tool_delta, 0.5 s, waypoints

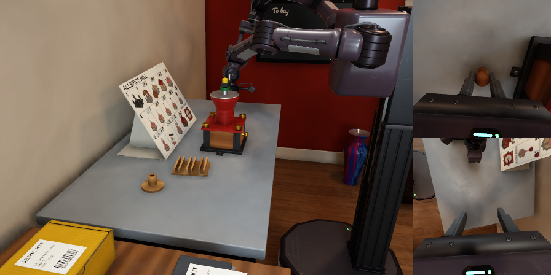R 177 251 1576, -28 95 -14, -94 -24 25, 64. L 98 517 1370, 0 100 0, -23 0 -97, 29. Base. Camera 553, 0 40 92, 100 1 0

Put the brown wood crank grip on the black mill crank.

R500500500 L500500484500500500471 B500500500
